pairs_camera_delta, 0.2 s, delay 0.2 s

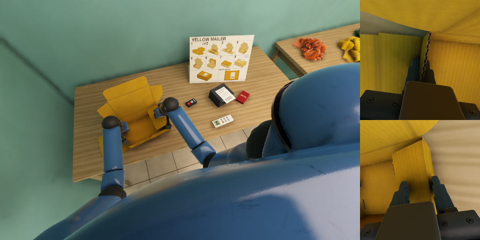R -121 -32 872, -35 15 92, 87 -32 38, 44. L -341 73 889, -11 25 96, 92 -34 20, 7. Base. Camera 832, 0 -48 -88

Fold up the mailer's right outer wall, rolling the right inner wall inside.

R: position x=-2 y=-3 z=+7 rotation rx=+0.2 ry=+0.4 rz=-0.1 grip=-2 | L: position x=-2 y=-3 z=+6 rotation rx=-0.6 ry=-0.1 rz=+0.2 grip=-7 | base forward=+1 left=+0 turn_left=+0.0
